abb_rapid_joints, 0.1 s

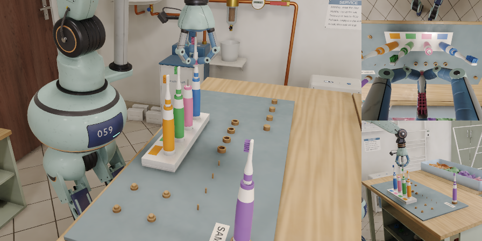R joints -12 0 114 -2 57 -67, 370 79 239, 1 0 -100, 16 99 0, 8, tips 0 -12 132, 11 6 132, -10 6 132. Torso joints 280. Base. Camera 895 -604 486, -58 69 -43, 76 64 0
MoveAbsJ [-12.4,0.2,114.5,-2.1,57.4,-67.3], vmax, fine, tool0;
g_MoveTo 7.9;
Set_thumb [0.0,-11.7,131.6];
Set_index [11.1,6.2,131.6];
Set_middle [-9.8,6.0,131.6];
Set_torso [280.0];
Set_base [0.0,0.0,0.0];

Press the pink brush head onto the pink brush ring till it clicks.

MoveAbsJ [-14.3,-1.9,119.9,-2.0,54.6,-65.4], vmax, fine, tool0;
g_MoveTo 0.0;
Set_thumb [0.0,0.2,122.6];
Set_index [-5.4,-3.4,117.4];
Set_middle [6.4,-3.4,116.9];
